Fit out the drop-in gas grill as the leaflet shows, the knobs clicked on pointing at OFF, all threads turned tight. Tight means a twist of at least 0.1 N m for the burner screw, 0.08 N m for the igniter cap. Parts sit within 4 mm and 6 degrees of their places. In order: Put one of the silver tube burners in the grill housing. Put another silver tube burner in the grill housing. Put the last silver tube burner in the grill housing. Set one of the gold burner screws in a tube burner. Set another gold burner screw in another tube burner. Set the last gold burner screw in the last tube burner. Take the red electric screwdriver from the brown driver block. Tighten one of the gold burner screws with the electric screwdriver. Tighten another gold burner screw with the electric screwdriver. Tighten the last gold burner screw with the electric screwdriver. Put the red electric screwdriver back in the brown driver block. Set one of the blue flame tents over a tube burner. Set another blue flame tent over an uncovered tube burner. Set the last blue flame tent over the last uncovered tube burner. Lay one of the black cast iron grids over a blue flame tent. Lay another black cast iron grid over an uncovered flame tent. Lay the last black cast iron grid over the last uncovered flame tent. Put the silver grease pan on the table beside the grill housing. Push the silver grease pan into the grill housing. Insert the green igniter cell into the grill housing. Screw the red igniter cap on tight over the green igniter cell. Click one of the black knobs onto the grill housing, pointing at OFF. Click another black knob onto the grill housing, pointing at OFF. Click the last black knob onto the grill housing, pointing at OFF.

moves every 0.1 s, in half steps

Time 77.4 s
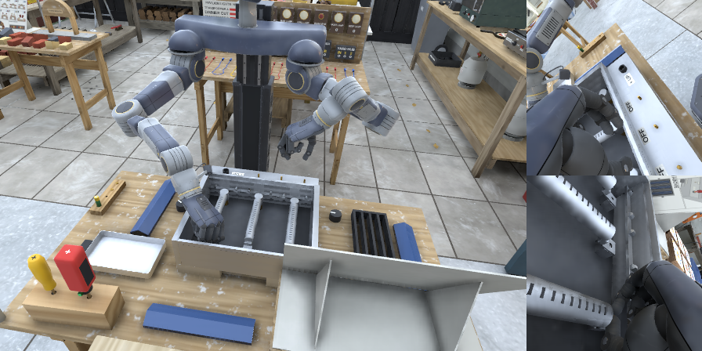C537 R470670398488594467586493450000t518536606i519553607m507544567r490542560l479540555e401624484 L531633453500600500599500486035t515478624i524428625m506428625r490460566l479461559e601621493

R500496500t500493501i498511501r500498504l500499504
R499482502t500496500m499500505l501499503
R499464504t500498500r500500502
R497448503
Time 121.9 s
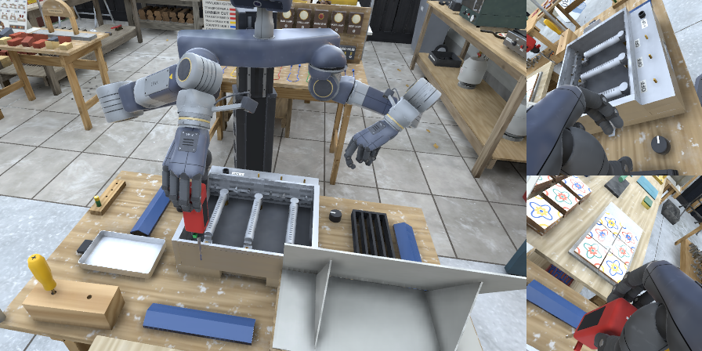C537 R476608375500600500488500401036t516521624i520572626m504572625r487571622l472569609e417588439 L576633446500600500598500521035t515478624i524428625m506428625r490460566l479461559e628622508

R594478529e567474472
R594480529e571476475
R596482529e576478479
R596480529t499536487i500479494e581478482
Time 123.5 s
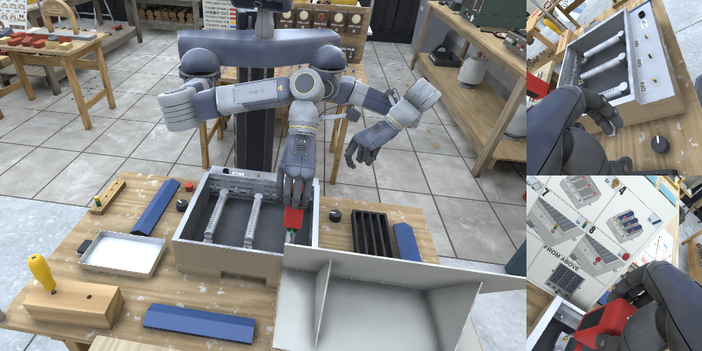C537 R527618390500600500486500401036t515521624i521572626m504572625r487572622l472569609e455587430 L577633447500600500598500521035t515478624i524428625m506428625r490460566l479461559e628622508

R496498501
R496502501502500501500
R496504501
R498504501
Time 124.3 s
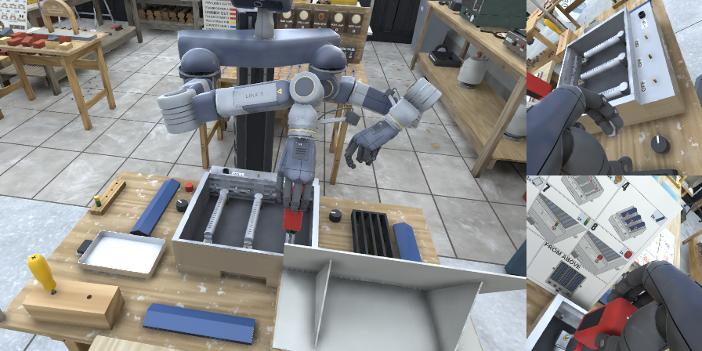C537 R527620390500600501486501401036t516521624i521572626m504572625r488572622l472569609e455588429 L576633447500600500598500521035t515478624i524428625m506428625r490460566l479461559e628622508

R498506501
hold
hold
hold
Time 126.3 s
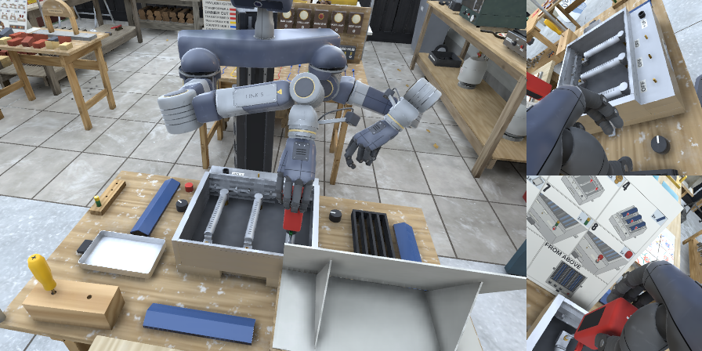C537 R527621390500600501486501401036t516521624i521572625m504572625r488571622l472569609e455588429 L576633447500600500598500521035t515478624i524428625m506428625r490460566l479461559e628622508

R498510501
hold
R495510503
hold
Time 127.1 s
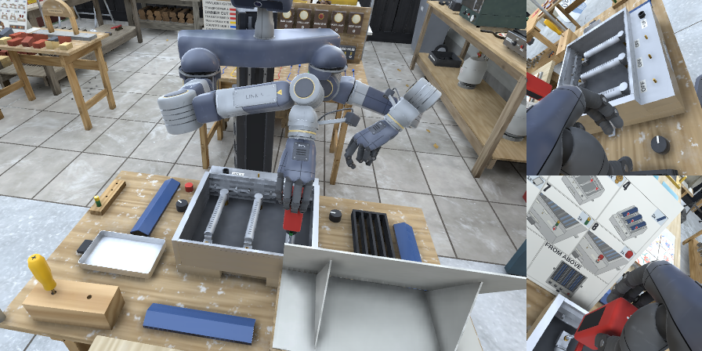C537 R527621390500600501486501401036t516521624i521572625m504572625r487571622l472569609e455589429 L576633447500600500598500521035t515478624i524428625m506428625r490460566l479461559e628622508

hold
R495510503
hold
R496510501
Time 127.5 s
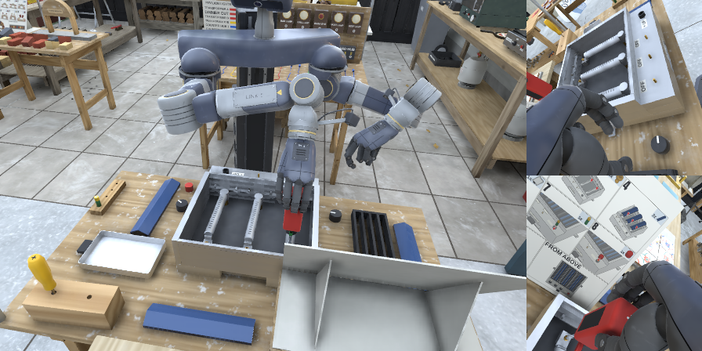C537 R527621390500600501486501401036t516521624i521572625m504572625r487571622l472569609e455589429 L576633447500600500598500521035t515478624i524428625m506428625r490460566l479461559e628622508

hold
hold
R497510503
hold
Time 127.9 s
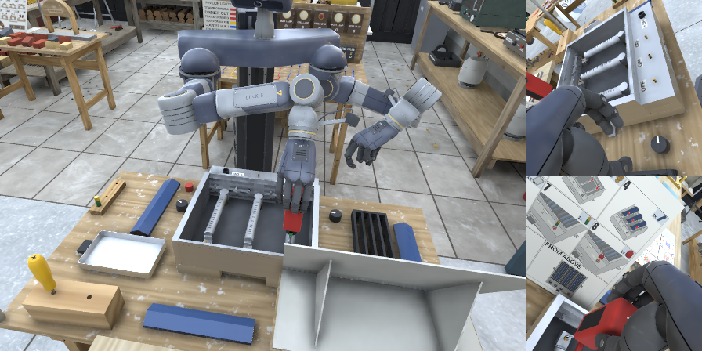C537 R527621390500600501486501401036t516521624i521572625m504572625r487571622l472569609e455589429 L576633447500600500598500521035t515478624i524428625m506428625r490460566l479461559e628622508

hold
R496510501
hold
hold
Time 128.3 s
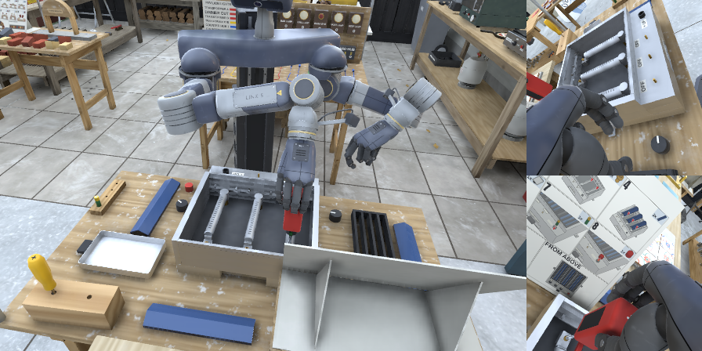C537 R527621390500600501486501401036t516521624i521572625m504572625r487571622l472569609e455589429 L576633447500600500598500521035t515478624i524428625m506428625r490460566l479461559e628622508

hold
R497510503
hold
R498512501
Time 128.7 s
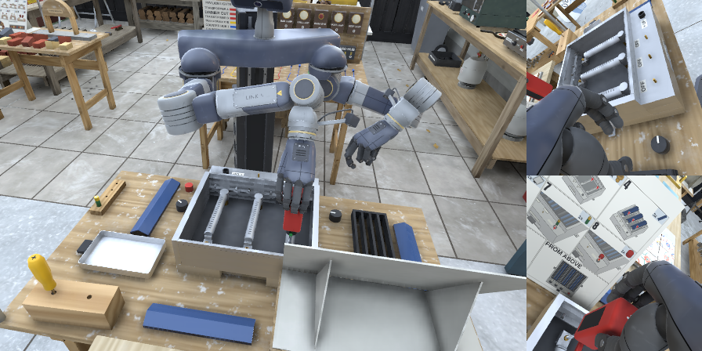C537 R527621390500600501486501401036t516521624i521572625m504572625r487571622l472569609e455589429 L576633447500600500598500521035t515478624i524428625m506428625r490460566l479461559e628622508

hold
hold
hold
hold
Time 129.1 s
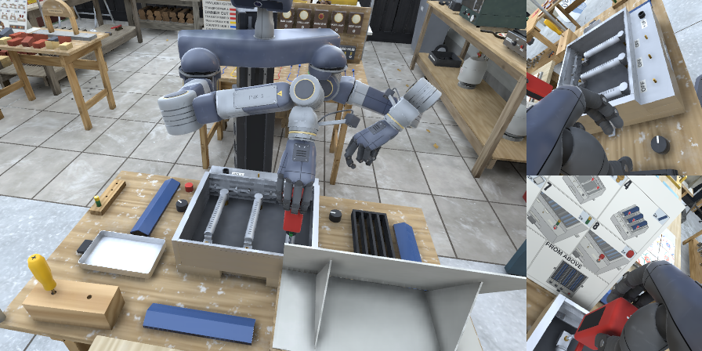C537 R527622390500600501486501401036t516521624i521572625m504572625r487571622l472569609e455589429 L576633447500600500598500521035t515478624i524428625m506428625r490460566l479461559e628622508

hold
R495512503
hold
R496512501502502501500
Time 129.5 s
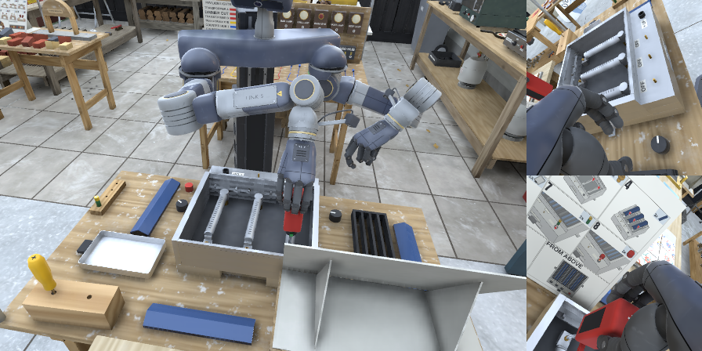C537 R527622390500600501487501401036t511520624i521570625m504572625r488574622l472569609e455589429 L577633447500600500598500521035t515478624i524428625m506428625r490460566l479461559e628622508

hold
Rt508538487i499483495
Rt513538488i499485496m500488496r500492498
R491510502t518539488i499488497
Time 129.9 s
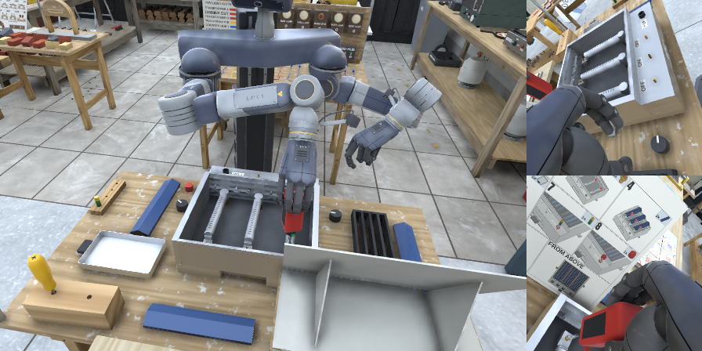C537 R528622390500600501488501401035t502519623i521566625m505572625r489577622l472569609e455589429 L577633447500600500598500521035t515478624i524428625m506428625r490460566l479461559e628622508

Rt521540487r500491498
Rt522540487r499492498
Rt523540487
Rt524537488i499490497m499489496r499495499
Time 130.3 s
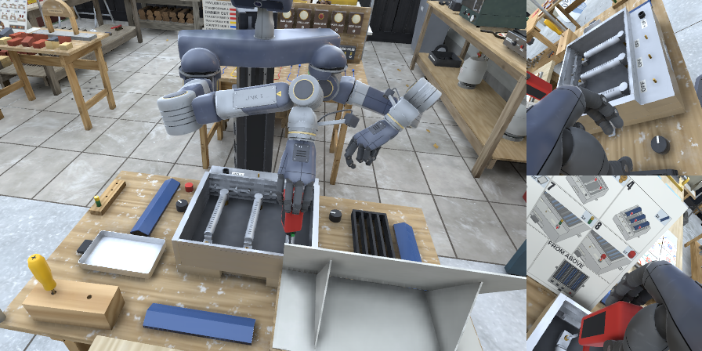C537 R527622390500600501488501401036t504519623i521567625m505572625r489578621l472569609e455589429 L576633447500600500598500521035t515478624i524428625m506428625r490460566l479461559e628622508

R494502500t524530492i499494498m499491497r499497500
R496496501502504501500t521523496i499497500m498493498r499498500
R496496501500492500500t518519497i499499499m498493498
R497496503500480500500t516515498i498500500m498494499r499495499e479498501
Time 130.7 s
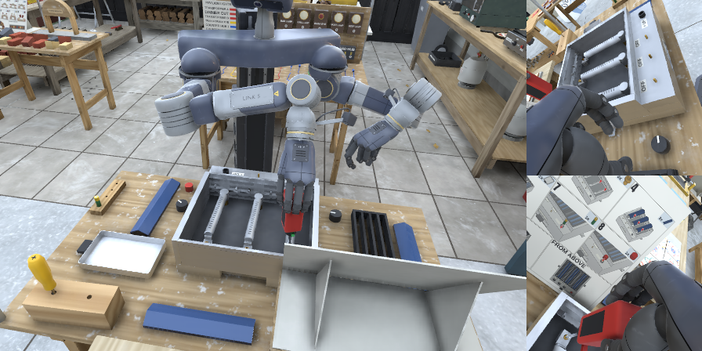C537 R527622390499600502496502400038t508519624i521569625m504573625r488578622l472569609e453590429 L576633446500600500598500521035t515478624i524428625m506428625r490460566l479461559e628622508

R497496505500474500500t514513499m499495499
R498496506498472499500t512511499i499498500m500496499
R498496506500472500500t509510499m500496499
R498496506500474500500t506508499r500498500
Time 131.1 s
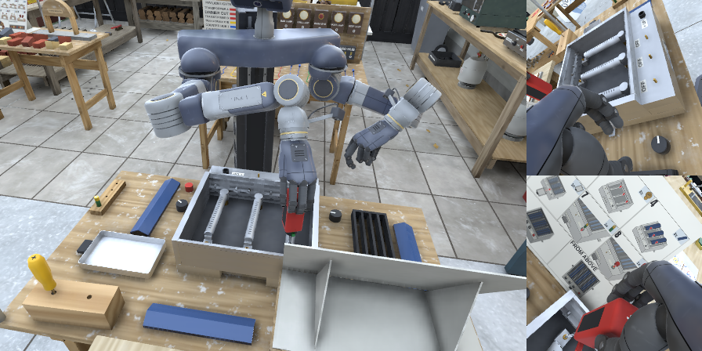C537 R527621391499600501518502402038t516520624i520572626m504573625r487575621l472569609e448591429 L576633446500600500598500521035t515478624i524428625m506428625r490460566l479461559e628622508

R499498504500484500500
R497498503t502507499r501500500
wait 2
Rt501506499
Rm500497499
Ri500496499
R495498503t500507499
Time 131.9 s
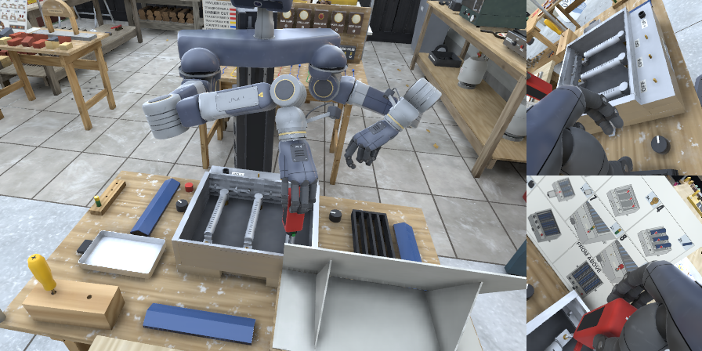C537 R527621391499600501523502403039t517519625i520572626m504572625r488574621l472569609e446592429 L576633447500600500598500521035t515478624i524428625m506428625r490460566l479461559e628622508

R495498503500498500500
Rt500506499
hold
hold
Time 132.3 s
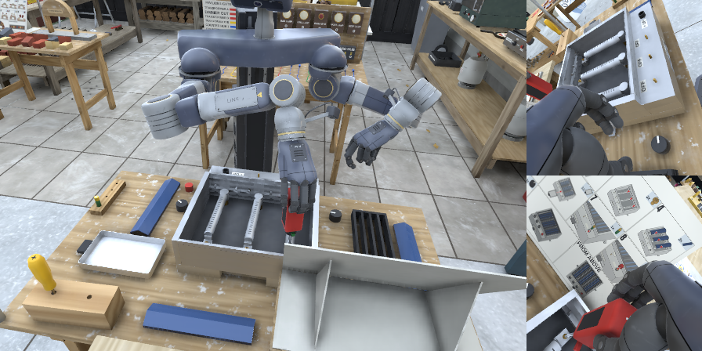C537 R526621391498600501524502403039t517519624i520572626m504572625r488574621l472569609e446592429 L576633447500600500598500521035t515478624i524428625m506428625r490460566l479461559e628622508

Rt501516497i500492498m500496499r500499500
Rt502528492i500485496m500492498r500498500
R498498501t503539486i500480494m500489496r500496500
Ri500479494
R498494501i500478494m501488497r500496499l500499500
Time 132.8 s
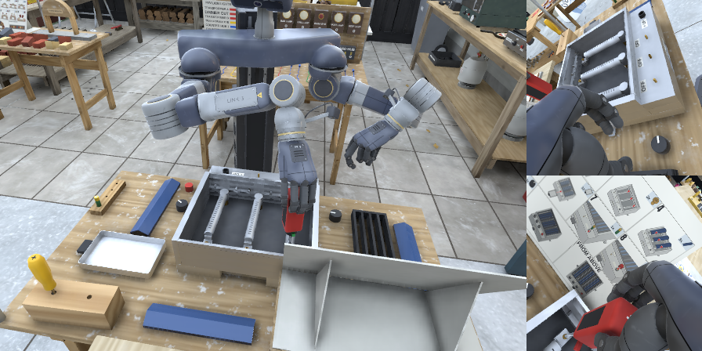C537 R526622391498600501524502403036t517521624i521572625m503572625r488573621l472569609e446592429 L576633447500600500598500521035t515478624i524428625m506428625r490460566l479461559e628622508

R499488502r500496499
R499482502
R497476503
hold
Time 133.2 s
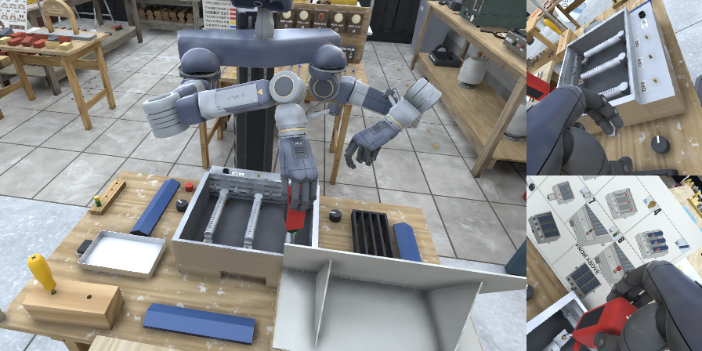C537 R527619391499600501524502403036t517522624i521572625m504572625r488572621l472568609e446591429 L576633446500600500598500521035t515478624i524428625m506428625r490460566l479461559e628622508

R497494503
hold
Rt501536487m500487496
R491496502500502500500
R461494506500514500500e474492505
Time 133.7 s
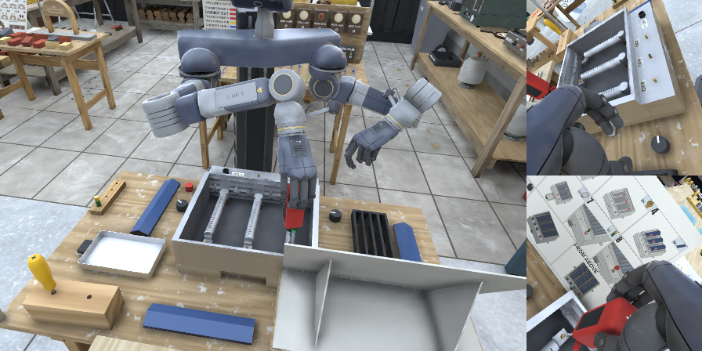C537 R525618391499600502522502402036t517521624i521572625m504572625r488572621l472568609e446591429 L577633446500600500598500521035t515478624i524428625m506428625r490460566l479461559e628622508

R429494510498528499500e456488509
R413494510498534499500e447496511
R413494510500534500500e449496513
R416498511502532501500e453496514
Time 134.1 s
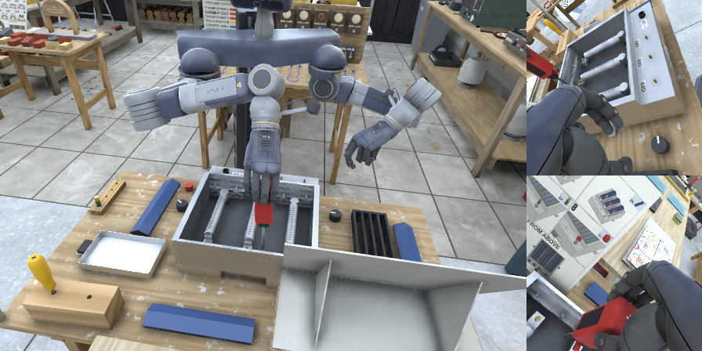C537 R507618393499600501497501400036t517521624i521572625m504572625r488572621l472568609e435589432 L576633447500600500598500521035t515478624i524428625m506428625r490460566l479461559e628622508

R427500510502530501500e457500514
R457500507500518500500e477498508
hold
hold
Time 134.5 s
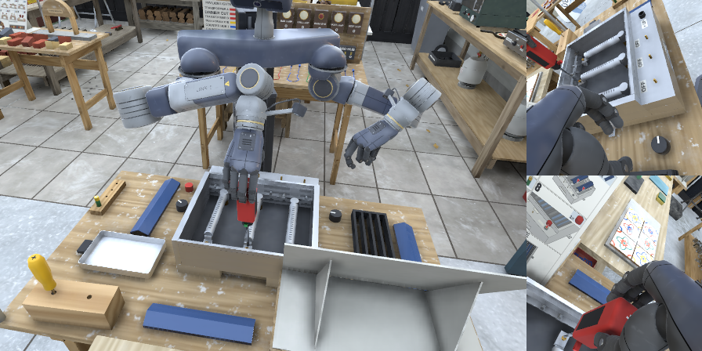C537 R499618394500600501486501401036t517521624i521572625m504572625r488572621l472568609e428589434 L576633447500600500598500521035t515478624i524428625m506428625r490460566l479461559e628622508

R499498502t500536487r501496499
R498498501501500502500
R498500501
R501500502501500502500
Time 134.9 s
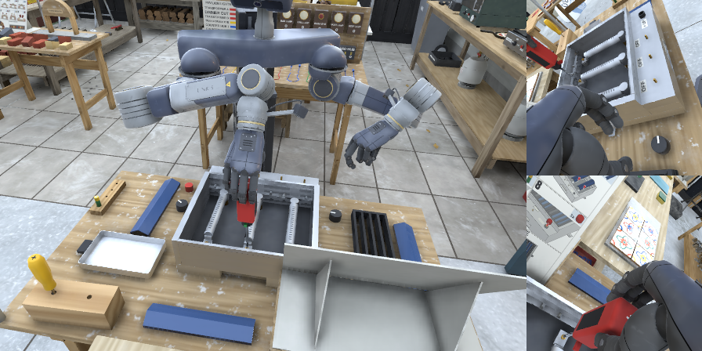C537 R499619393499600502486502401036t516521624i521572625m504572625r488572621l472568609e429589434 L576633447500600500598500521035t515478624i524428625m506428625r490460566l479461559e628622508

R501502502
R499504502499500502500
R497504503
R497504503
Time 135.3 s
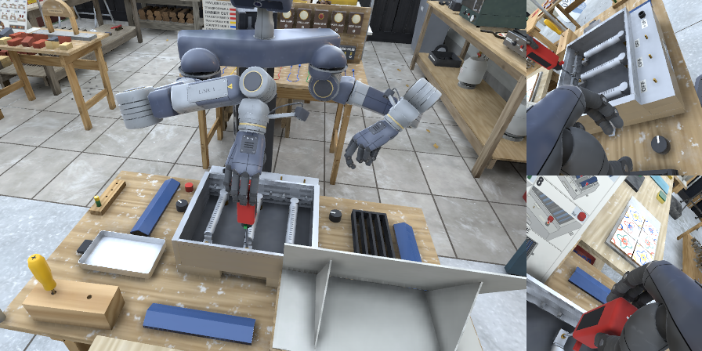C537 R499620394497600502486502401036t516521624i521572625m504572625r488572621l472568609e429589433 L576633447500600500598500521035t515478624i524428625m506428625r490460566l479461559e628622508

R498506501
R499510502
hold
hold
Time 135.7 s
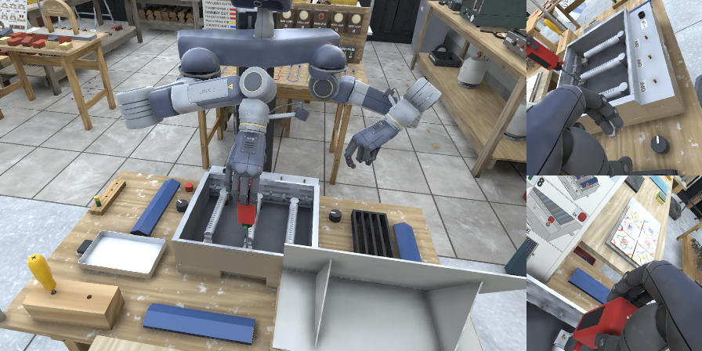C537 R500620394498600501486501401036t516521624i521572625m504572625r488572621l472568609e429589433 L576633447500600500598500521035t515478624i524428625m506428625r490460566l479461559e628622508

hold
hold
hold
hold
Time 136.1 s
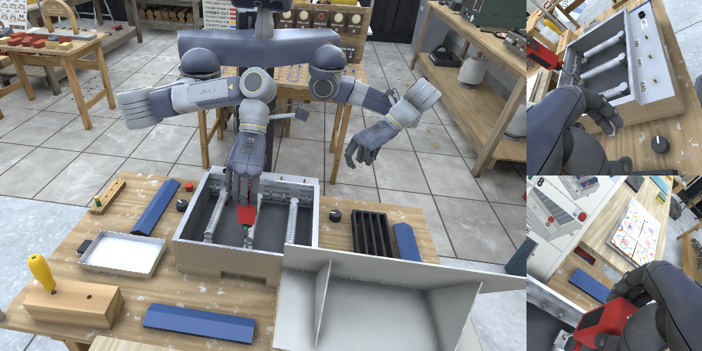C537 R500620393498600502486501401036t516521624i521572625m504572625r488572621l472568609e430589433 L576633447500600500598500521035t515478624i524428625m506428625r490460566l479461559e628622508

hold
Rt500536487i499478494m501487495
hold
hold
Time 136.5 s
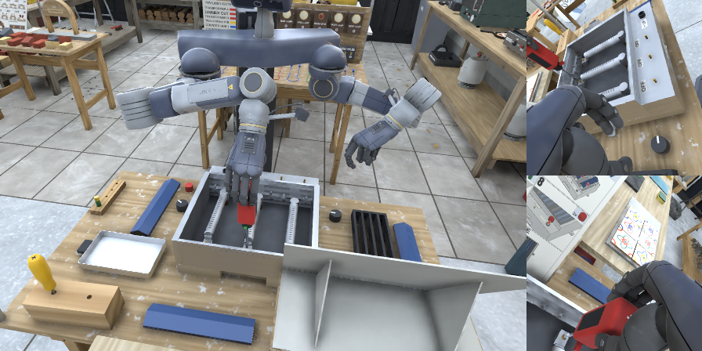C537 R500620393498600502486501401036t516521624i521572625m504572625r488573621l472568609e430589433 L576633447500600500598500521035t515478624i524428625m506428625r490460566l479461559e628622508

hold
hold
hold
hold
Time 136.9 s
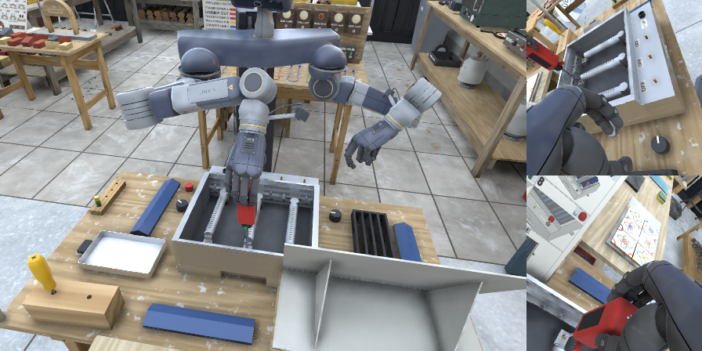C537 R499621394498600502486501401036t515521624i521572625m504572625r488573621l472568609e430589433 L576633447500600500598500521035t515478624i524428625m506428625r490460566l479461559e628622508

hold
hold
hold
hold
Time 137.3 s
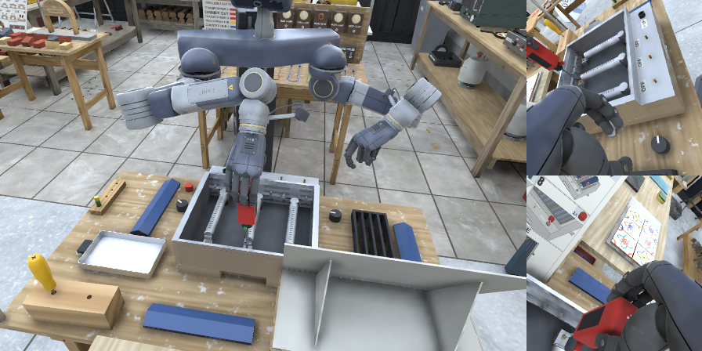C537 R499621394498600502486501401036t515521624i521572625m504572625r488573621l472568609e429589433 L576633447500600500598500521035t515478624i524428625m506428625r490460566l479461559e628622508

hold
hold
R497508503
R497510503
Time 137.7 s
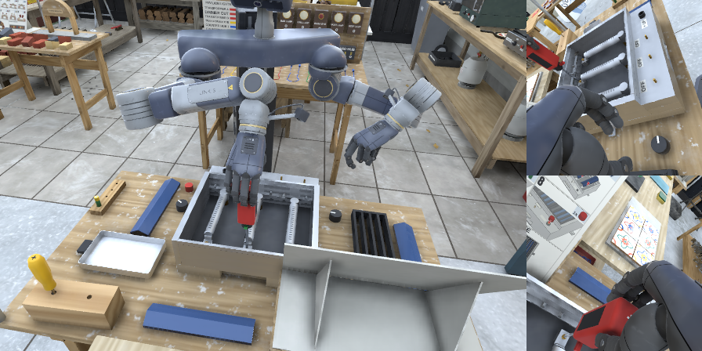C537 R500621394498600502486501401036t515521624i521572625m504572625r488573621l472568609e429590433 L576633447500600500598500521035t515478624i524428625m506428625r490460566l479461559e628622508

R496510501
R496512501
hold
hold
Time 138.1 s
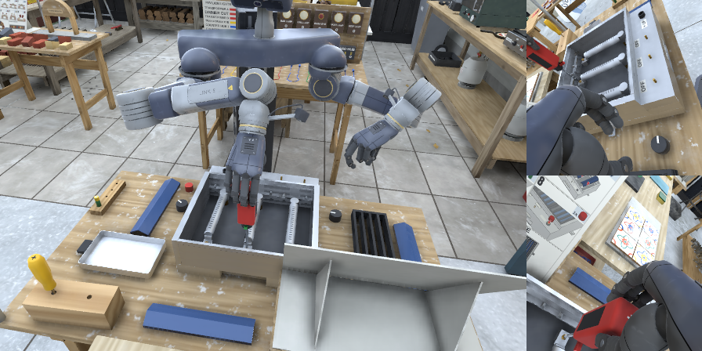C537 R499621394498600501486501401036t515521624i521572625m504572625r488573621l472568609e429590433 L576633447500600500598500521035t515478624i524428625m506428625r490460566l479461559e628622508

hold
hold
hold
Rt502536487
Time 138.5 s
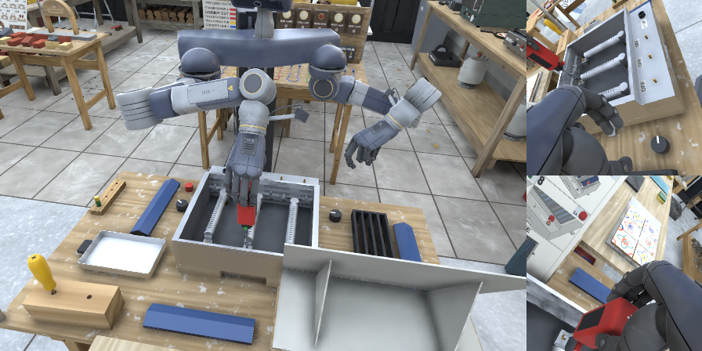C537 R499621394498600502486501401036t515521624i521572625m504572625r488573621l472568609e429590433 L576633447500600500598500521035t515478624i524428625m506428625r490460566l479461559e628622508

hold
hold
R498512501
hold
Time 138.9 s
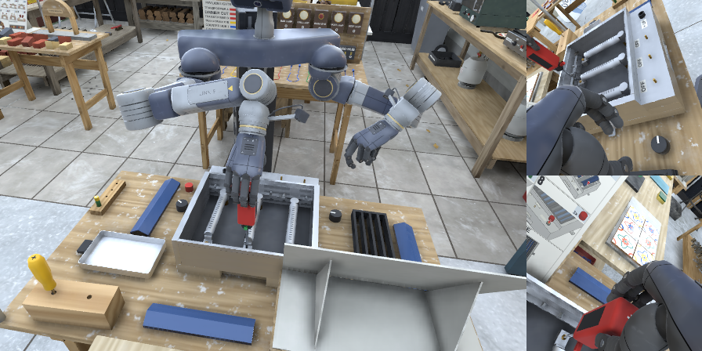C537 R500621393498600502486501401036t516521624i521572625m504572625r488573621l472568609e429590433 L576633447500600500598500521035t515478624i524428625m506428625r490460566l479461559e628622508

hold
hold
hold
hold
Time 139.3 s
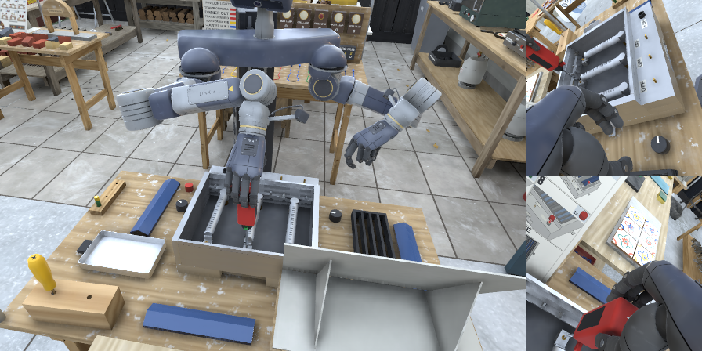C537 R500621393498600502486501401036t516521624i521572625m504572625r488573621l472568609e429590433 L576633447500600500598500521035t515478624i524428625m506428625r490460566l479461559e628622508

R495510503
hold
hold
R497512503
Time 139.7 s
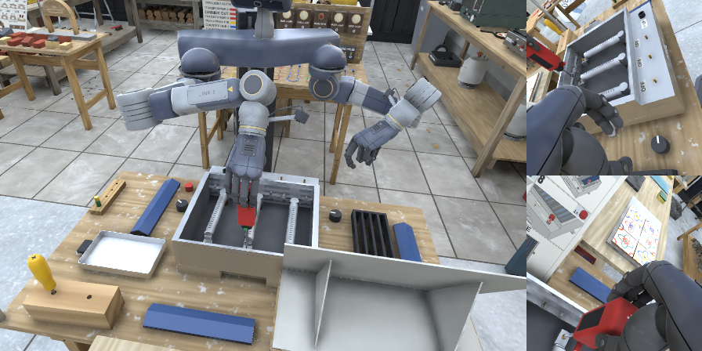C537 R499622393498600502486501401036t515521624i521571625m505572625r488573621l472568609e429590433 L576633447500600500598500521035t515478624i524428625m506428625r490460566l479461559e628622508

hold
Rt504537487i499480494
hold
R494510500t512538487i499483495r499494499
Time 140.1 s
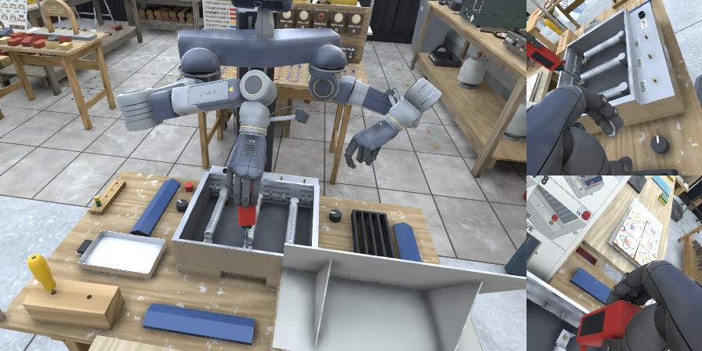C537 R500622394497600501487501401036t505519623i521567625m505572625r489577621l472568609e429590433 L577633447500600500598500521035t515478624i524428625m506428625r490460566l479461559e628622508

Rt516539487i499486496
Rt521540487i499488497m499487496r499493499
R492510500t523541486
hold
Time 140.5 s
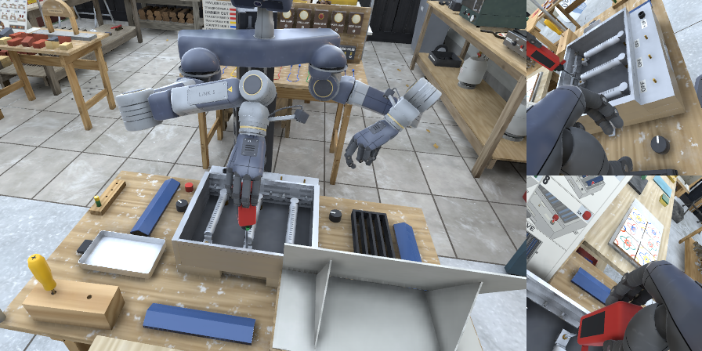C537 R500622394497600501488501401036t504519623i522567625m506572625r488578621l472568609e429591433 L576633447500600500598500521035t515478624i524428625m506428625r490460566l479461559e628622508

Rt524541486
R494512500
Rt525541485r499493499
hold
hold
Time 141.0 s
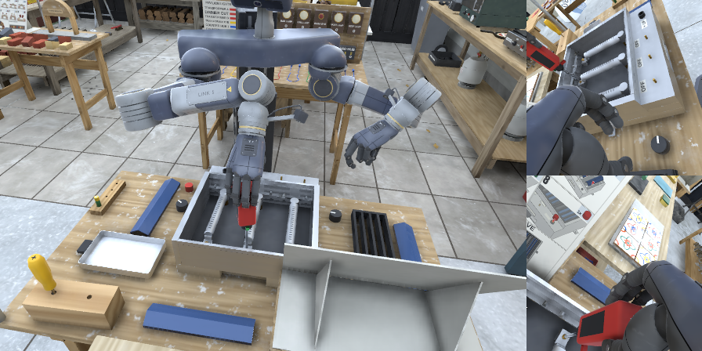C537 R500622394497600502489501401036t506519623i522567625m506573625r487577621l472568609e429591433 L576633447500600500598500521035t515478624i524428625m506428625r490460566l479461559e628622508

hold
Ri498485496m498486495r500493499
hold
hold
R496504501t522534489i498489497m498488496r500495499
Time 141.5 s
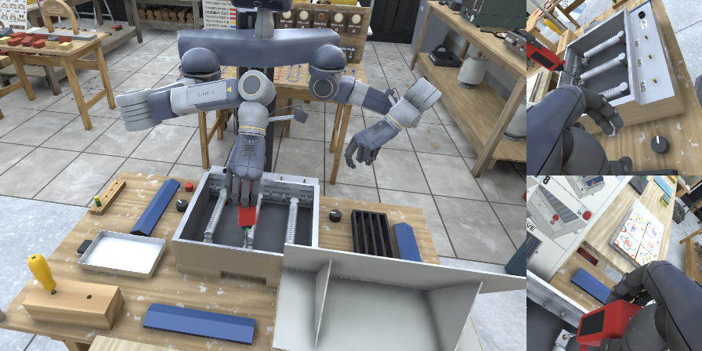C537 R500622394498600502489501401036t508519624i521568625m505573624r487577621l472568609e429591433 L576633447500600500598500521035t515478624i524428625m506428625r490460566l479461559e628622508

R496498501502504501500t519526494i498493499m498490498r500496499
R495498503500494500500t516521496i499496499m499492498
R495498505500484500500t515517497i499497499m499493499
R497498505500478500500t512515498i499497499m499494499
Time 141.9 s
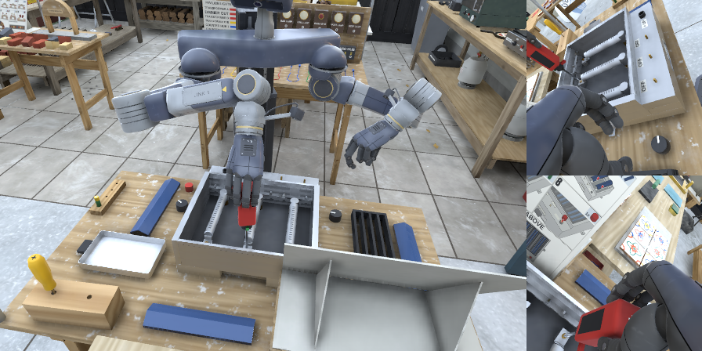C537 R499622394497600502500502400038t512519624i521571625m504573625r486576621l472568609e427592434 L576633447500600500598500521035t515478624i524428625m506428625r490460566l479461559e628622508

R499498504500476500500t510512498i499497499m499495499r501498500e480506507
R498498506500476500500t507511499
R498498506500476500500t506510499m500496499r501499500
R499498504500486500500t504509499i500495499
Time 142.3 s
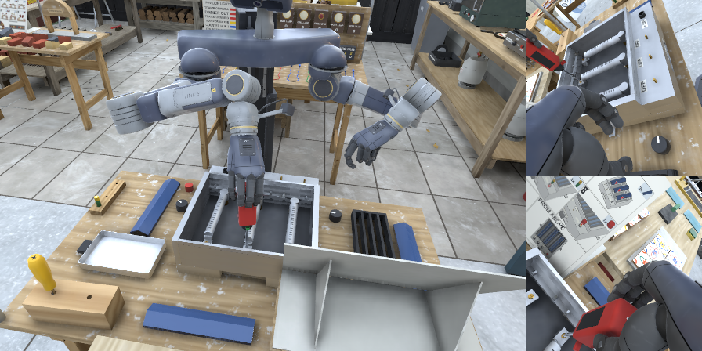C537 R499622394497600502518502402038t517520624i520572625m503573625r487574621l472568609e422594436 L576633447500600500598500521035t515478624i524428625m506428625r490460566l479461559e628622508

Rt502508499
hold
Rt500507499
Rt500511498i500494499
Rt501523494i500488497m501493498r500498500
Rt502535488i500481495m501490497r500497500
Rt503539486i500478494m501488496r500496500
Rr500496500
R499494504
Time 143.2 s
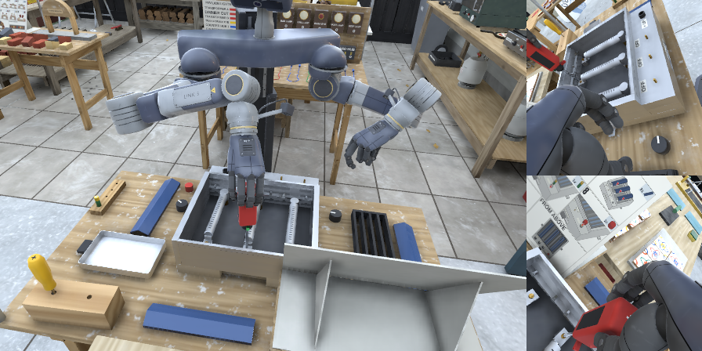C537 R499622394497600501519502402036t517521624i521572625m504572625r487572621l472568609e422594436 L576633447500600500598500521035t515478624i524428625m506428625r490460566l479461559e628622508

R499488504m500487496r500495499
R499482502t502537486
R499476502
R499484504
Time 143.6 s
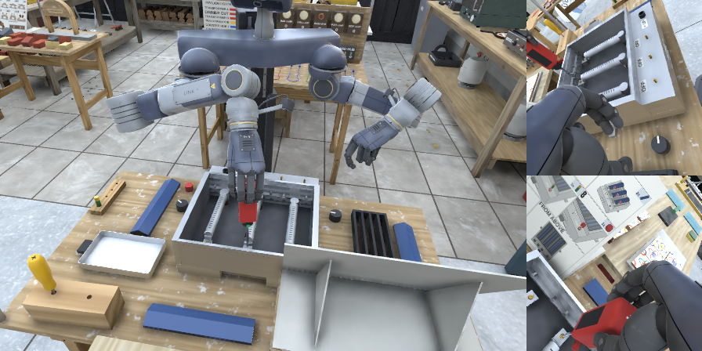C537 R499619394497600502519502402036t518521624i521572626m503572625r487572621l472568609e422593436 L576633447500600500598500521035t515478624i524428625m506428625r490460566l479461559e628622508

hold
hold
hold
R463496507500512500500
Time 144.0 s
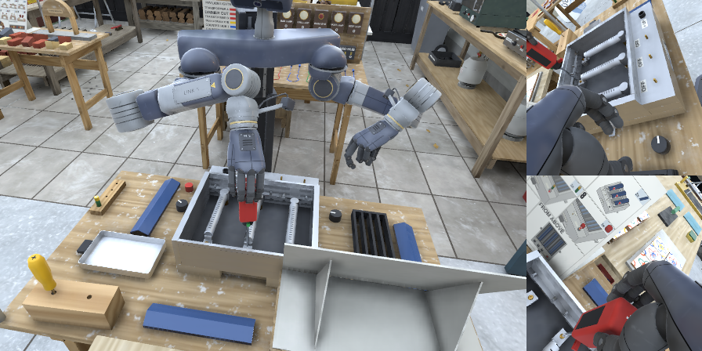C537 R499618395497600502518502402036t518521624i521572626m503572625r487572621l472568609e423592436 L576633446500600500598500521035t515478624i524428625m506428625r490460566l479461559e628622508

R427494512500524500500t500537487r501495499e454496525
R410494511500530500500e444496533
R412494512500530500500e450498532
R418498512500528500500e454504531
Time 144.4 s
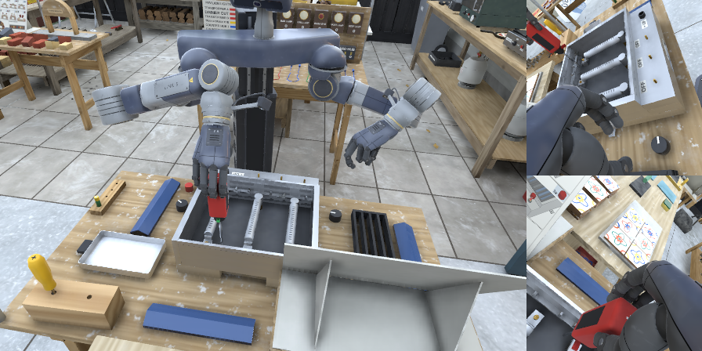C537 R479618397498600502496502400036t517521624i521572626m503572625r488572621l472568609e411592442 L576633447500600500598500521035t515478624i524428625m506428625r490460566l479461559e628622508

R429502510500526500500e461504529
R459500508499516502500
R486498505t499537486
hold
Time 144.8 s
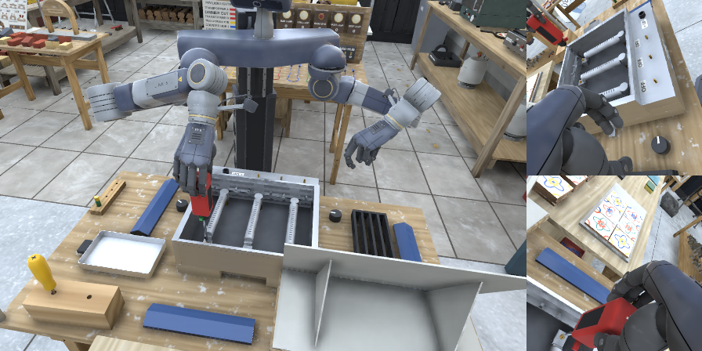C537 R472618398498600502486501401036t517521624i521572626m503572625r488572621l472568609e406593446 L576633447500600500598500521035t515478624i524428625m506428625r490460566l479461559e628622508

hold
hold
R499496502
hold
R501494502
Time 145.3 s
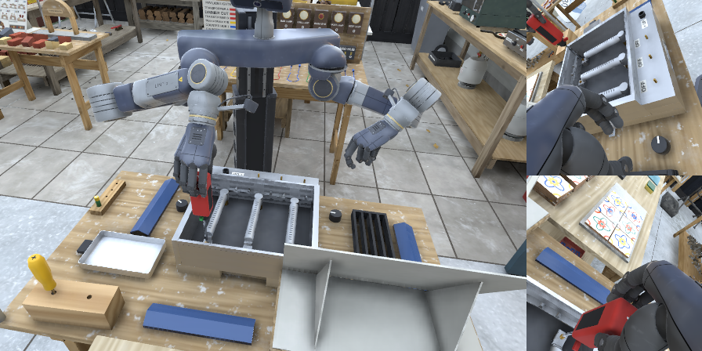C537 R472618397497600502486502401036t516521624i521572626m503572625r488572621l472568609e406593446 L576633447500600500598500521035t515478624i524428625m506428625r490460566l479461559e628622508

hold
hold
R499498502
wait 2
R499502502
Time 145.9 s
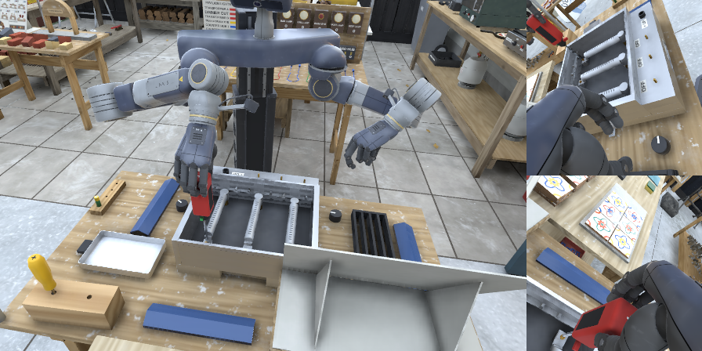C537 R472618397497600502486502401036t516521624i521572626m503572625r488572621l472568609e406592446 L576633447500600500598500521035t515478624i524428625m506428625r490460566l479461559e628622508

R499504504501500502500
R499504504
R499504502
R499504502
